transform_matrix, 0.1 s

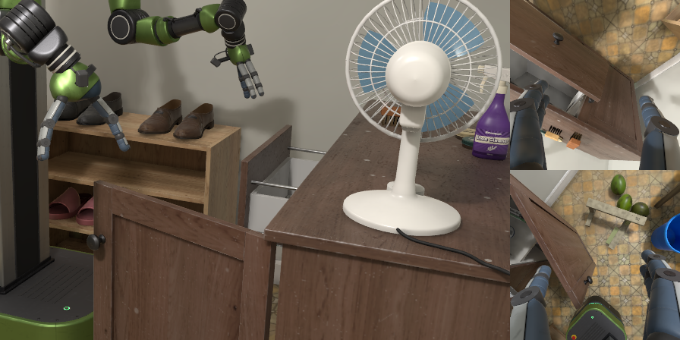R 481 -614 884, 27 -21 -94, -69 -72 -4, 126, tips 0 -75 146, 12 74 147, -12 74 147. L 556 194 868, 39 -2 -92, -45 87 -21, 126, tips 0 75 145, 12 -74 147, -12 -74 147. Camera 1100 -1697 1221, -25 92 -28, 96 28 7
right matrix: 0.668 -0.695 0.268 0.481 -0.663 -0.718 -0.210 -0.614 0.338 -0.037 -0.940 0.884; gripper: 0.126; thumb: 0.000 -0.075 0.146; index: 0.012 0.074 0.147; middle: -0.012 0.074 0.147
left matrix: -0.801 -0.451 0.394 0.556 -0.497 0.867 -0.019 0.194 -0.334 -0.211 -0.919 0.868; gripper: 0.126; thumb: 0.000 0.075 0.145; index: 0.012 -0.074 0.147; middle: -0.012 -0.074 0.147

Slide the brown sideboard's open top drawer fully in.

right matrix: 0.667 -0.695 0.267 0.481 -0.664 -0.718 -0.210 -0.613 0.338 -0.037 -0.940 0.858
left matrix: -0.801 -0.451 0.394 0.555 -0.497 0.867 -0.019 0.194 -0.334 -0.211 -0.919 0.842
